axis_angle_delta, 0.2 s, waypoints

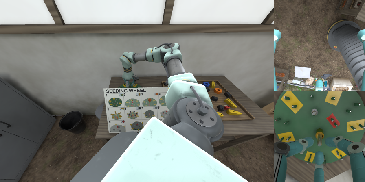R 498 -465 911, -2 -1 -100, 48 88 -2, 26, tips 0 -21 147, 18 11 146, -18 10 147. L 496 189 1209, 0 0 -100, 0 -100 0, 142, tips 0 82 147, 71 -41 147, -71 -41 147. Base. Head -50 46. Camera 78 -63 1442, 44 -53 -72, -77 -64 0

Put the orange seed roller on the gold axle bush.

right position: -0.1 0.0 2.3; rotation: 0.02 0.99 0.12 0.2; gripper: 2.6; thumb: 0.0 0.1 0.0; index: -0.1 -0.1 0.0; middle: 0.1 0.0 0.0
left position: 0.0 0.0 0.0; rotation: -0.71 -0.70 0.04 0.1
base: 0.0 0.0 0.0
